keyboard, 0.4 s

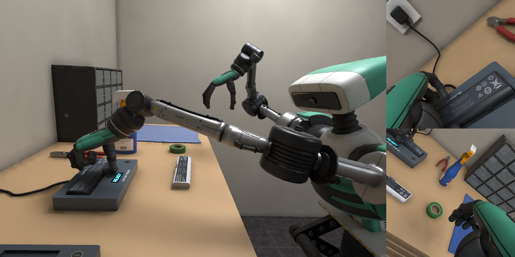R 105 98 846, 0 100 0, -100 0 -5, 74, tips 15 2 125, 21 91 125, 4 92 125, -12 92 122, -27 94 108. L -240 247 530, -12 99 -1, 99 12 3, 29, tips 17 -16 107, 16 -75 107, 6 -45 63, -10 -43 56, -22 -42 51. Camera 278, 1 22 98, 100 -5 0

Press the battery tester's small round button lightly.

L> d14 r25 w5 l1 z22 thumb -2 17 17 index -1 -16 19 middle 0 2 9 ring 0 2 7 little 0 2 6
